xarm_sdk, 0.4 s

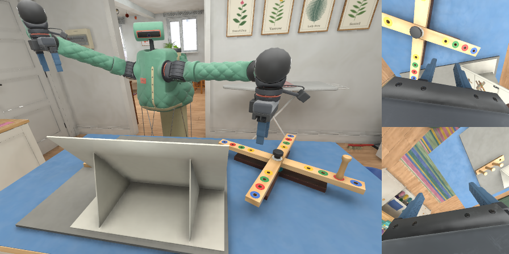R 738 3 396, 0 0 -100, 0 100 0, 110. L 618 887 191, 0 1 -100, 100 -9 0, 42. Base. Camera 1135 937 449, -78 -46 -41, -49 87 -4
right.set_servo_cartesian([737.8, 2.9, 395.6, 179.9, 0.0, 180.0])
right.set_gripper_position(850)
left.set_servo_cartesian([617.8, 886.9, 191.2, 179.8, -0.4, 85.1])
left.set_gripper_position(328)
base.move(0.0, 0.0, 0.0)

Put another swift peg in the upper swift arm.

left.set_servo_cartesian([649.8, 786.0, 185.8, 179.9, -0.3, 86.8])
